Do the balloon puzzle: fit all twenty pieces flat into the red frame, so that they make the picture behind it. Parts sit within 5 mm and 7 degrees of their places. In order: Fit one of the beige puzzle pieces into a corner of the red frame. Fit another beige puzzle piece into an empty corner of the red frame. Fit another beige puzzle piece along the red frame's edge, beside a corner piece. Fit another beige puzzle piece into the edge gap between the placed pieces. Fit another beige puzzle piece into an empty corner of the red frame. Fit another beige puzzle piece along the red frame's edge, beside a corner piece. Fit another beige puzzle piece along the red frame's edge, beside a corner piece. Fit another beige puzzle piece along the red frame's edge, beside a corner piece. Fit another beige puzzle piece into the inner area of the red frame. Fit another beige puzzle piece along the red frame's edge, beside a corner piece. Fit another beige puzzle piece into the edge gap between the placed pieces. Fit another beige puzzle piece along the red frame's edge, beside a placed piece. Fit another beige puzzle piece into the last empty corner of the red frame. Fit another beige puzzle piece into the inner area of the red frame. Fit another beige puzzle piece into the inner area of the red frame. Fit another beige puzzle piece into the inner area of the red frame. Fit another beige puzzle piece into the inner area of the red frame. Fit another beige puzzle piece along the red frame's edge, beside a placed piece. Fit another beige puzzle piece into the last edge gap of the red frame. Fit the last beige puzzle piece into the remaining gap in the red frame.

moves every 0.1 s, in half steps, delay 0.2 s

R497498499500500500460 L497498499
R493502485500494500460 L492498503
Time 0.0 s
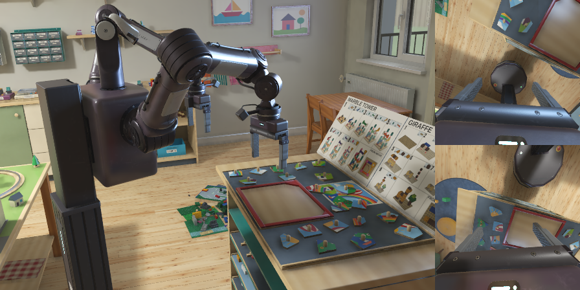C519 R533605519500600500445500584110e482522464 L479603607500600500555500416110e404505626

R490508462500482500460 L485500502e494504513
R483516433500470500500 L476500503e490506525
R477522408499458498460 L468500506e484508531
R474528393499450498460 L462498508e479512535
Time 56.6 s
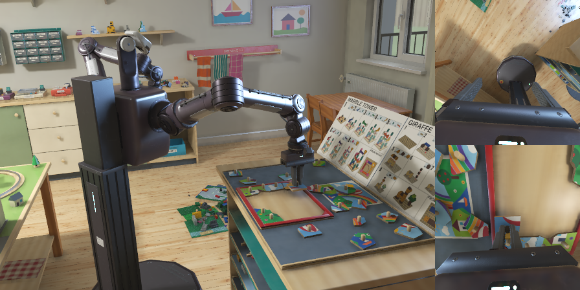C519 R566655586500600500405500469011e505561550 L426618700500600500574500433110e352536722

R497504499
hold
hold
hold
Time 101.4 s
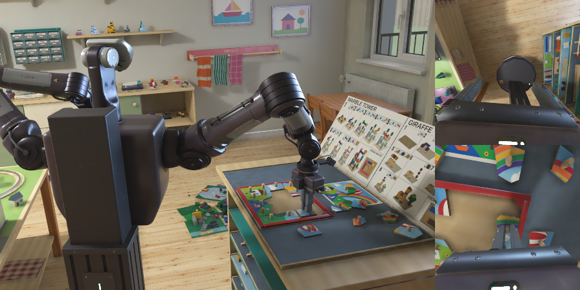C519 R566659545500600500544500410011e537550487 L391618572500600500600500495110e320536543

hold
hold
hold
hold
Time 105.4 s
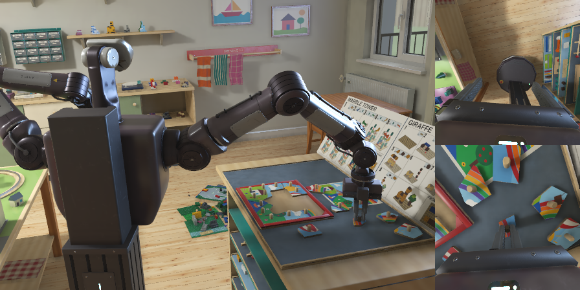C519 R605661531500600500597500475011e543552503 L391618572500600500600500495110e320536543

R478452510500494500500
R458460520500486500500
R434472535500476500500e475472490
R418484545500470500500
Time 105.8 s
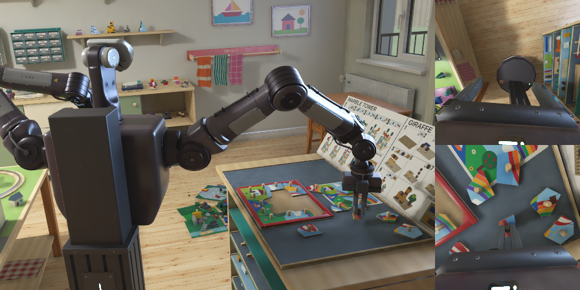C519 R602654533500600500598500478011e538546502 L391618572500600500600500495110e320536543

R409494551500468500500
R411498547498468501500
R433506536501476502500
R459514521501486502500
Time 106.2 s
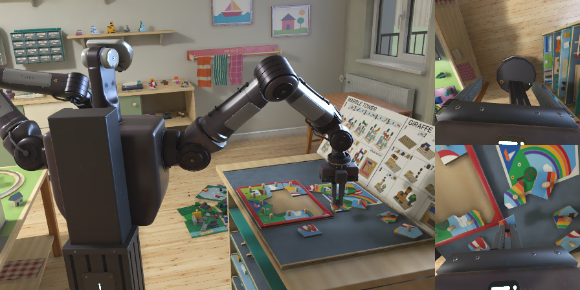C519 R585651543501600500600499501011e533540500 L391618572500600500600500495110e320536543

R481518507500492500500
R493520500500498500500
R497516499
R500510500
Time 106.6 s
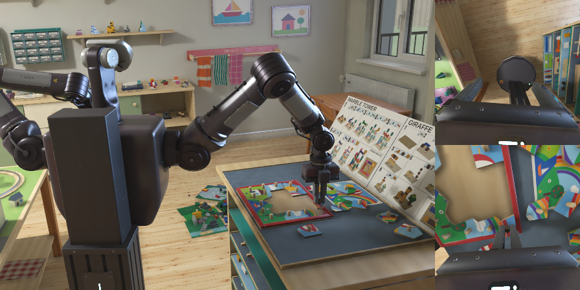C519 R577654547500600500599500511011e534541501 L391618572500600500600500495110e320536543

R499504498
hold
hold
hold
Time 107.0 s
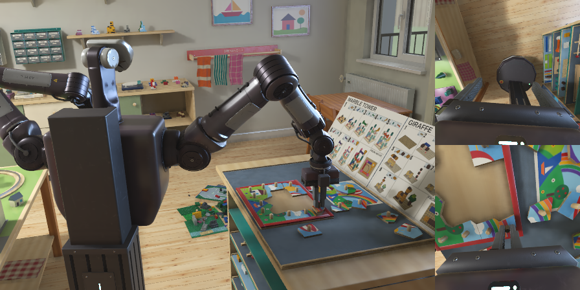C519 R577657548500600500599500510011e535542501 L391618572500600500600500495110e320537543

hold
R499502498
R499506498
R498510497
R498512497
R497508499
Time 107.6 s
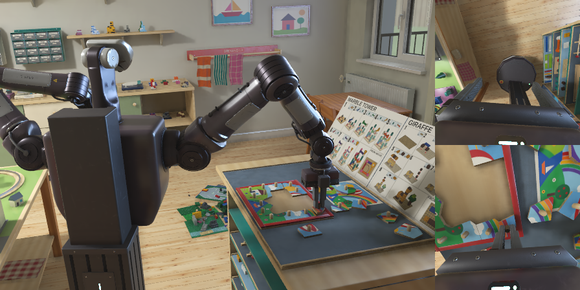C519 R577658548500600500599500510011e535542501 L391618572500600500600500495110e320537543

hold
hold
hold
R500500496
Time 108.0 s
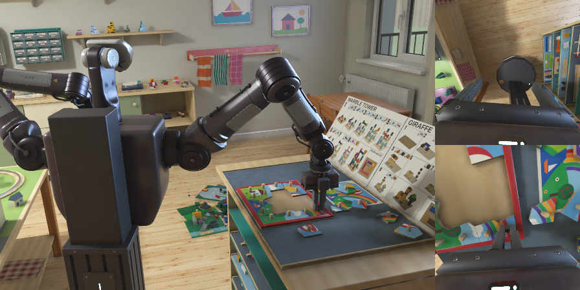C519 R577660548500600500599500510011e536543502 L391618572500600500600500495110e320537543

R501500494500500500513
hold
hold
hold
hold
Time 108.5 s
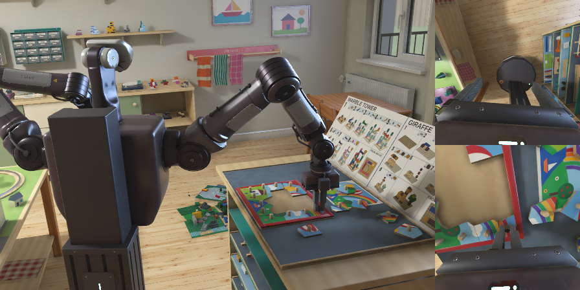C519 R577660547500600500599500510013e536543502 L391618572500600500600500495110e320537543

hold
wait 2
R499478498
R501460502
R511466517500492500500
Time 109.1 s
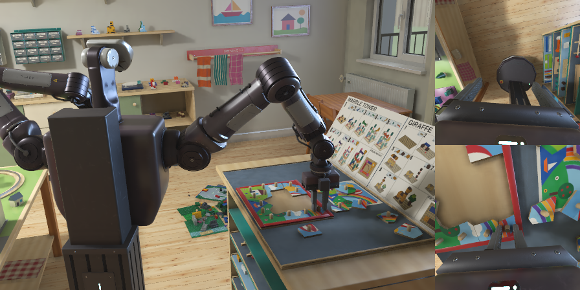C519 R577660547500600500599500510024e535542501 L391618572500600500600500495110e320537543

R526484533500482500500
R544494555500470500500
R557498571500462500500
R565498580500458500500
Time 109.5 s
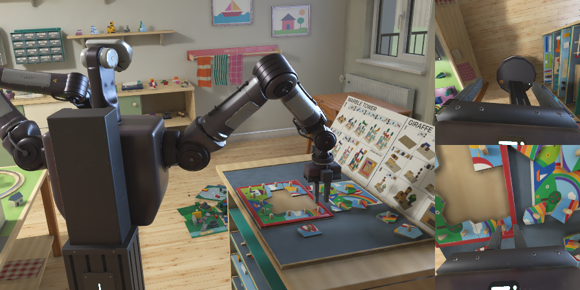C519 R582654552500600500598500520024e537542508 L391618572500600500600500495110e320536543

R566498581502456499500
R566496581502456499500
R565496580502456499500
R560498576502458499500
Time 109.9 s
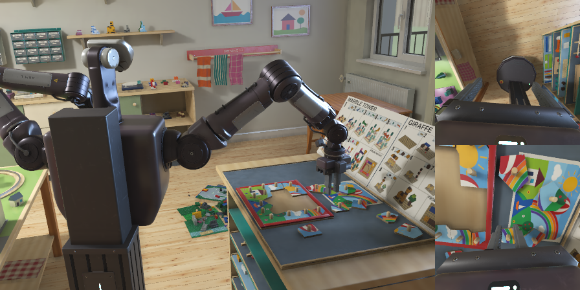C519 R597654570499600500587501550024e541550528 L391618572500600500600500495110e320537543

R554500565501464497500
R540498548501474497500
R525498532502482499500
R511504514
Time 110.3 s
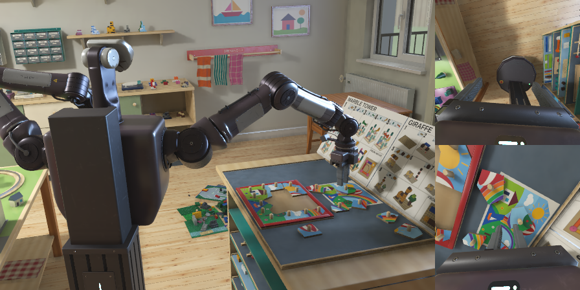C519 R610654586500600500568500573024e542561545 L391618572500600500600500495110e320537542

R504512502
R499510498
R499506498
R497500499
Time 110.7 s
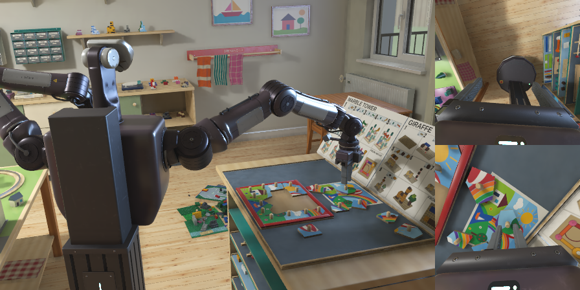C519 R612656589500600500564500577024e542565547 L391618572500600500600500495110e320537542

hold
hold
hold
R498512497
R498524497500498500495
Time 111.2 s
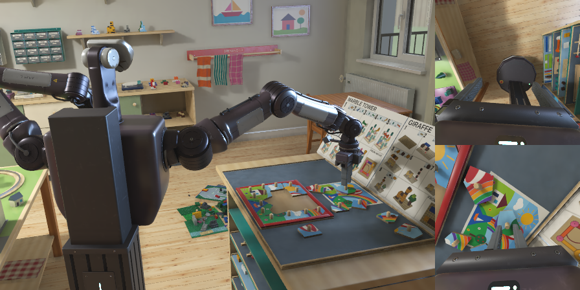C519 R612657589500600500564500577024e542565547 L391618572500600500600500495110e320537542

R498520497
R499510498
hold
R496500498
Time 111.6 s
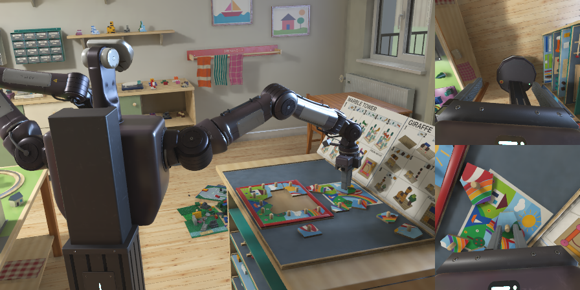C519 R612661589500600500564500577024e543567547 L391618572500600500600500495110e320537542

R496498498500500500481
hold
hold
hold
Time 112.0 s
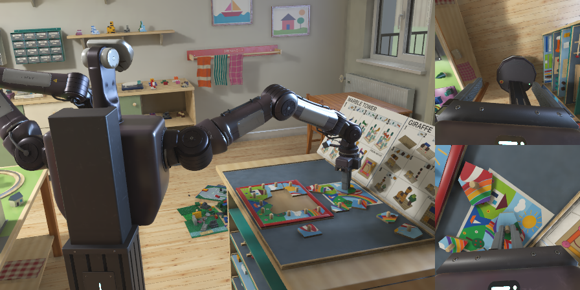C519 R612661589500600500564500577011e543568547 L391618572500600500600500495110e320537542

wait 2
R498476497
R495456496500504500500
R482452490500518500500
R464460480500534500500
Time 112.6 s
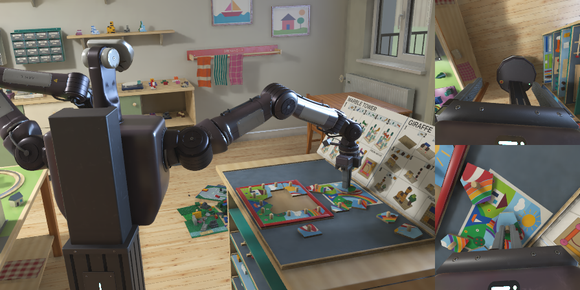C519 R612657589500600500564500576011e542565547 L391618572500600500600500495110e320537542

R446472471500554500500
R433484462500570500500
R425492457500578500500e508470424
R422496455498580501500e513484416
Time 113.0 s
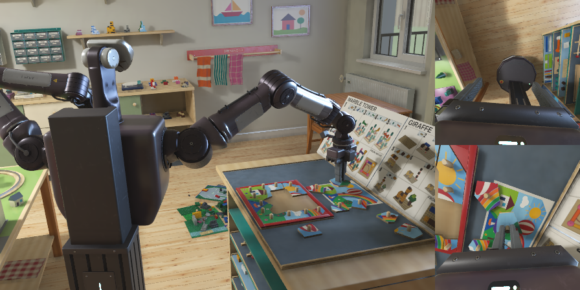C519 R602651584500600501589499546011e541553536 L391618572500600500600500495110e320537542

R419498455498582501500e511494417
R420498456498582501500e508498419
R418498457500582500500e503502422
R419498459500582500500
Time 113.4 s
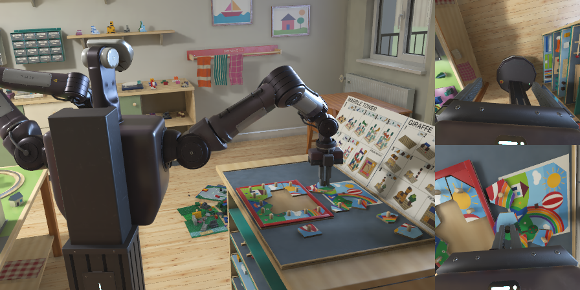C519 R584651574500600500599500486011e543551516 L391618572500600500600500495110e320536543

R421498458501582502500
R423498457501584502500
R420498456500584500500
R421498458498582501500
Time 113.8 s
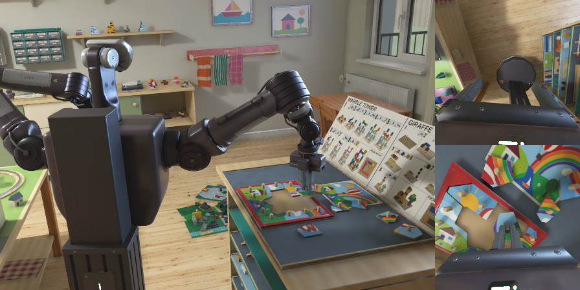C519 R567651565500600501572500430011e542552500 L391618572500600500600500495110e320537543

R428498461499576503500
R437500464501568502500
R452506474500550500500
R468512483500532500500
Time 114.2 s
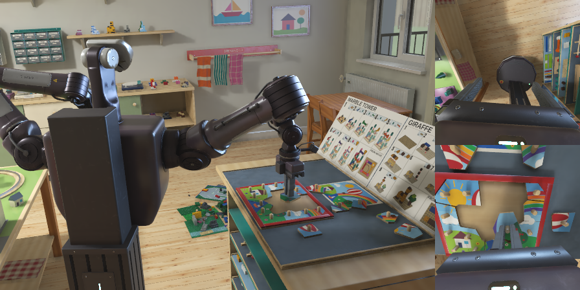C519 R551651557500600501522501403011e539553489 L391618572500600500600500495110e320536543

R482520490498518501500
R493520497
R499516498500500500500
R499510498
